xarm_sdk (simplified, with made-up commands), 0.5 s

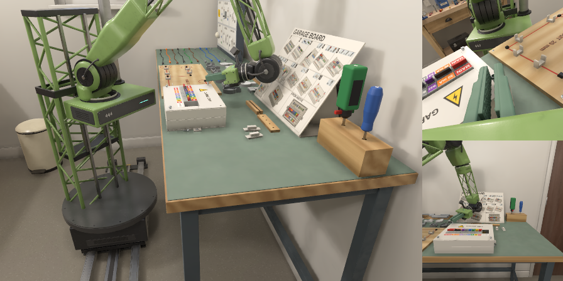R 544 123 95, -95 -22 -23, -22 97 0, 7. Base. Camera 1152 -794 377, -48 76 -45, 84 54 0
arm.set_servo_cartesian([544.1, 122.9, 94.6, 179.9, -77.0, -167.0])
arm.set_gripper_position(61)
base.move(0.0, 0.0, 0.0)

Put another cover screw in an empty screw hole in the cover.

arm.set_servo_cartesian([542.8, 122.6, 86.2, 179.8, -76.9, -166.9])
arm.set_gripper_position(4)
